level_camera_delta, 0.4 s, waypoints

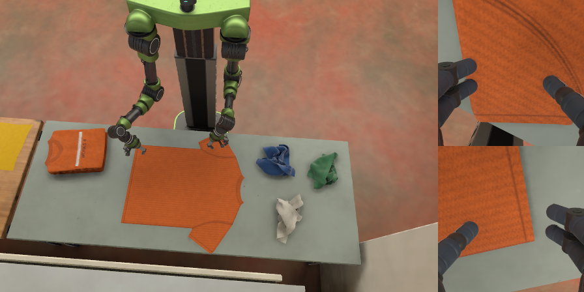R -478 1716 720, -7 100 -2, -98 -6 20, 69, tips 0 -43 146, 12 43 147, -12 43 147. L 23 1740 776, 10 99 -5, -93 8 -36, 67, tips 0 42 145, 12 -42 147, -12 -42 147. Base. Camera 2599, 1 91 40, 100 -2 0

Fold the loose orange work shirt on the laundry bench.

R516525552502513492492t500509499i500493499m500493499 L480502570504485512480t500491499i500508500m500508500
